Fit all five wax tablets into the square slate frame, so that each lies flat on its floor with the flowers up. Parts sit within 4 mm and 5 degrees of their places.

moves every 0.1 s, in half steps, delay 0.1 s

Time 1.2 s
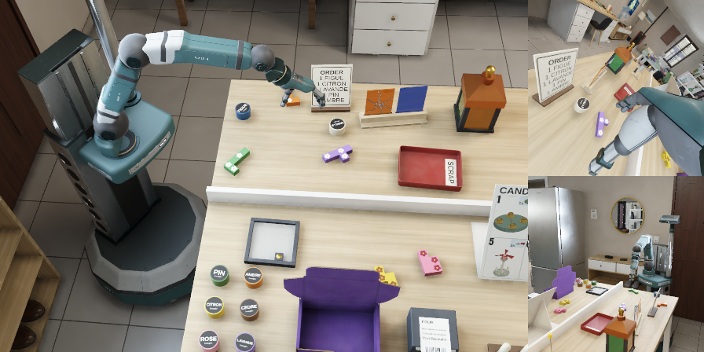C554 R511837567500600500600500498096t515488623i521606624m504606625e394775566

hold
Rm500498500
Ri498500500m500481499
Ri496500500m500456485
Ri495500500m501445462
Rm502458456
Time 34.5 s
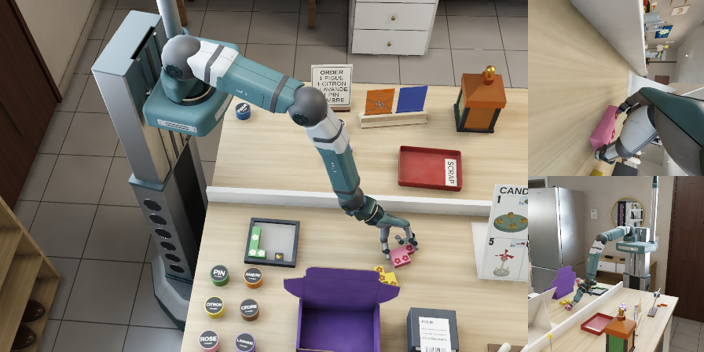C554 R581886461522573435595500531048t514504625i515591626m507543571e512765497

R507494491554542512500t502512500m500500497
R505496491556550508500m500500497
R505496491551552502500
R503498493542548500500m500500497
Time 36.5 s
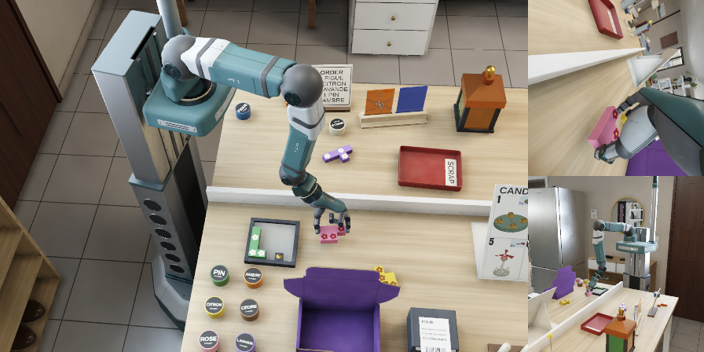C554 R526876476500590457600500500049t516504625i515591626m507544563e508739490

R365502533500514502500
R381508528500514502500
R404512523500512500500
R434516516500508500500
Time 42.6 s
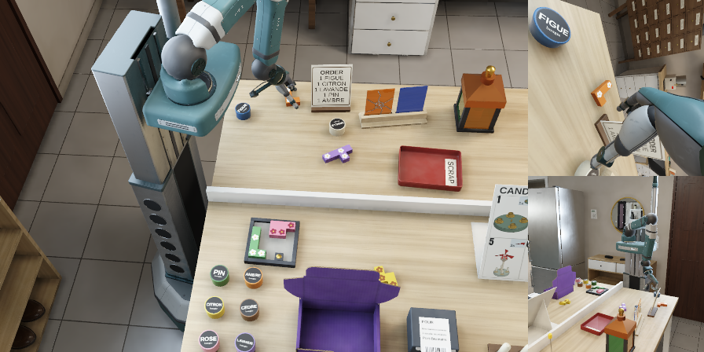C554 R505865604554583485497520598064t515493624i515600625m507544574e489726592

R475564587525490492500
R481558558519494495500
R485550535514496498500
R492532515
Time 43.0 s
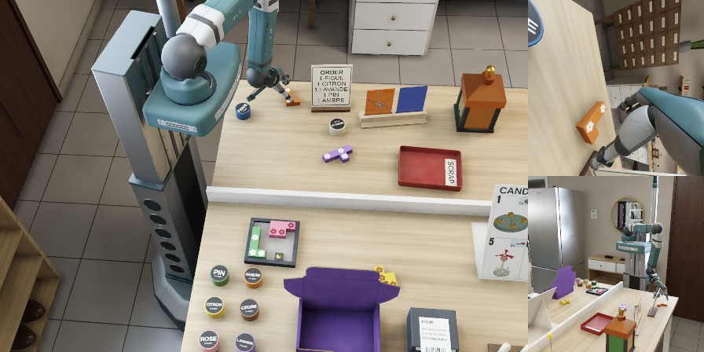C554 R501877622559581503491503600064t515493624i515600625m507544574e482744602

hold
R498502500502500500500
hold
hold
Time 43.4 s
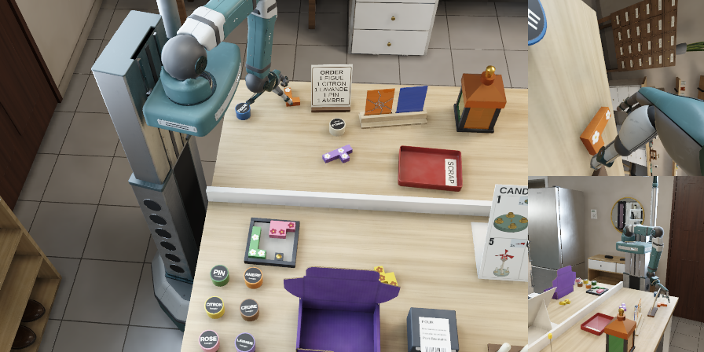C554 R500881624559580506491500600064t515493624i515600625m507544574e481749603

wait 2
R500504502t500505500i500496500
R501510506500502502500
R501516506i500496500
R500520502t500504500i500496500
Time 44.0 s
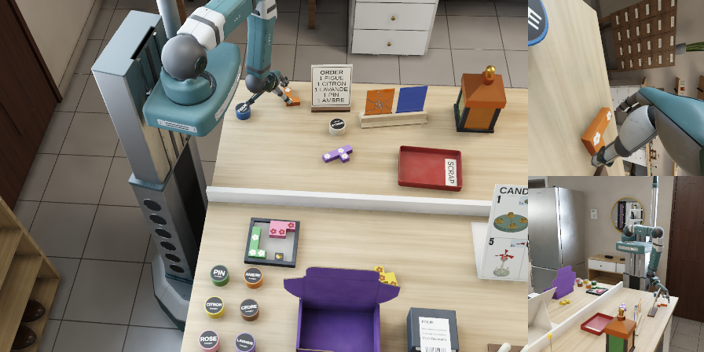C554 R500883625559581506491499600057t515498625i515596626m507544574e481751603

R500518500t500504500i500496500
R500514500t500504500i500496500
R500508500t500499500i500497500
Rt500499500i500501500
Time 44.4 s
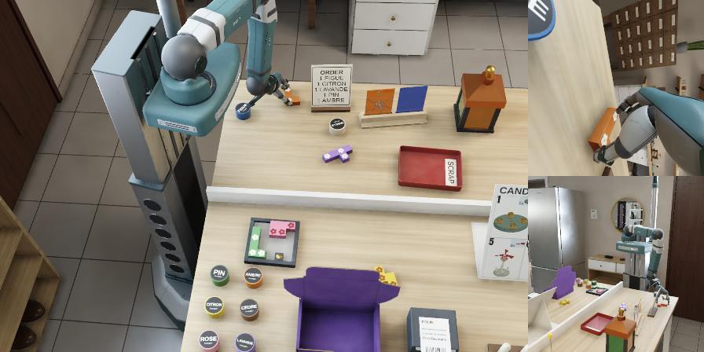C554 R500886625559581506491499600052t515501625i515592626m507544574e481754603

Rt500505500i500496500m500500499
Rt500512501i500491501m500500497
Rt500515500i500487500
R500500500498502502500t500513500m500500497
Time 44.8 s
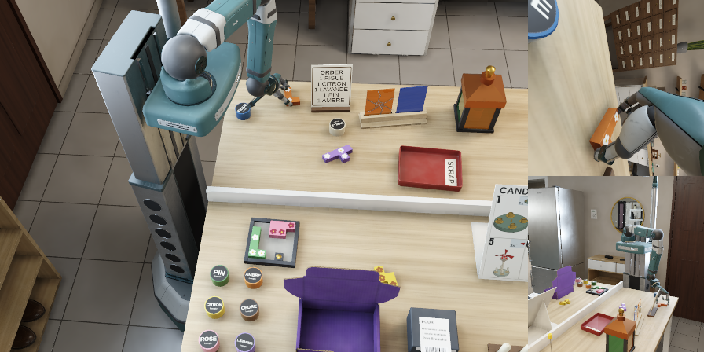C554 R500886625559581506491499600049t515503625i515591626m507544572e481754603

R502498502498512514500i501487500m500500497
R505498503500524528500m500500497
R509496503502540542500m500500497
R508496501506552550500t501513500m500500497
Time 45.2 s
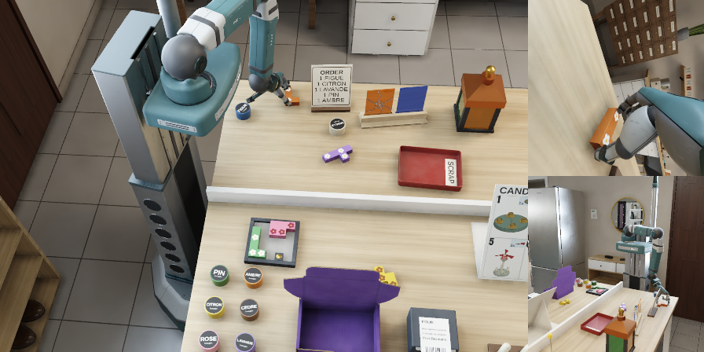C554 R500887625547588499503499600049t514503624i515590625m507544569e482751603

R510496500510558551500
R510498500513562547500m500500497
R508500497519564544500
R507500495522564539500
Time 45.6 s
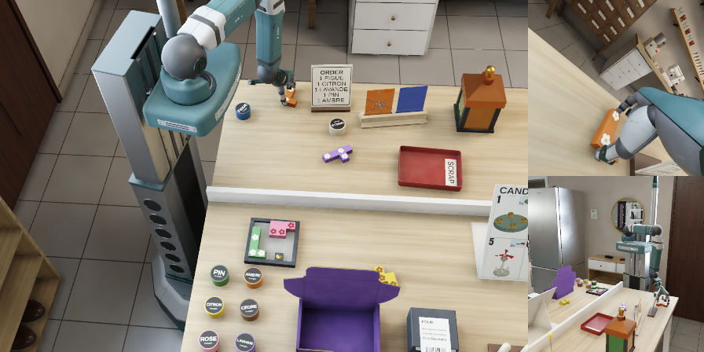C554 R501886625509600496549499587049t514503624i515590625m507544565e485745600

R507500495528564536500m500501498
R505500493531564534500
R503502491537564531500
R502504490543562528500
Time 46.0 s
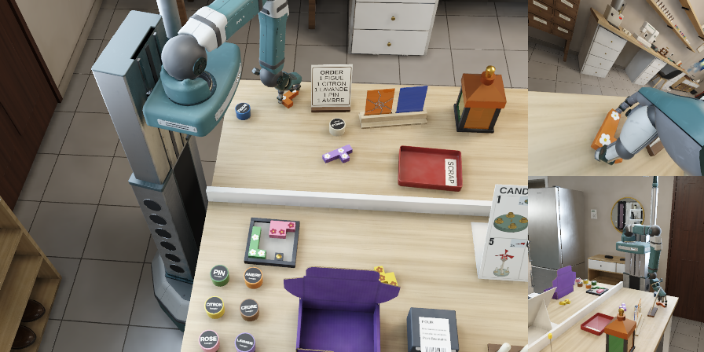C554 R501886625489598515579500561049t514503624i515590625m507545563e487747598

R500504490548558523500
R498506488554554520500
R498506488557548517500
R498508490561542513500
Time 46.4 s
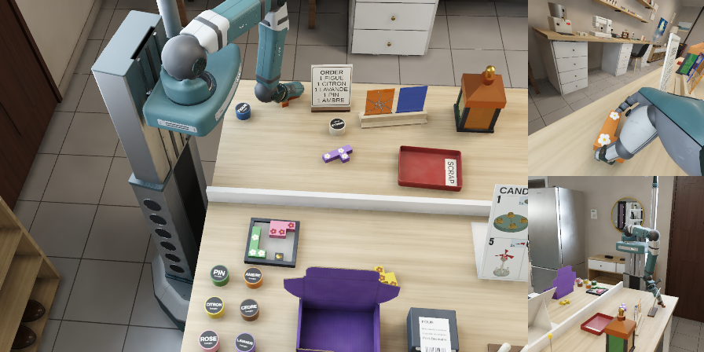C554 R501887624488581557598500521050t515503624i515590625m507545563e489759597

R499508492556532508500
R497506494543520503500
R500498500500498498500
R502490502461480494500
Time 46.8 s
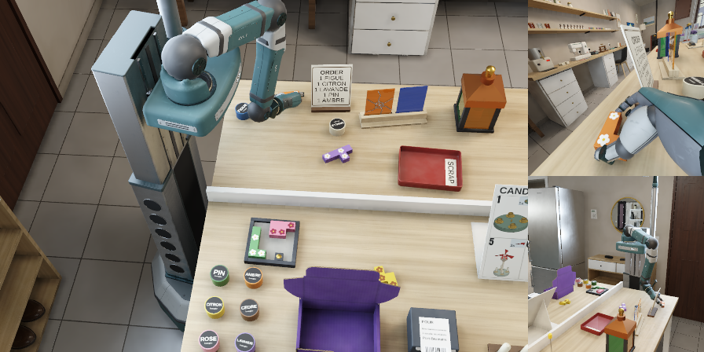C554 R501887624494564577600500507050t515503624i515590626m507545563e489770595

R502472486461484496500
R498458460482498499500
R498452423496512501500
R498454395500520500500t502513500
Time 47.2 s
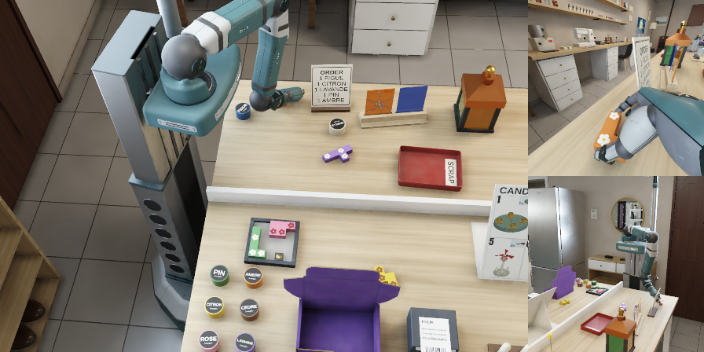C554 R501881618492577564599500513050t515503624i515590626m507545563e491758595

R501460378500526500500
R505466374500530500500
R506470372500534500500
R506472372500536500500
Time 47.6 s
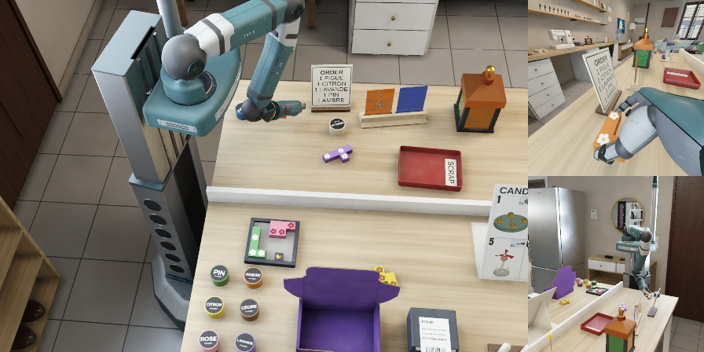C554 R502873594503577564600501494050t516503624i515590625m507545563e501755585

R506474372500540500500
R506476372500542498500
R503478374500544498500
R501480374500546500500
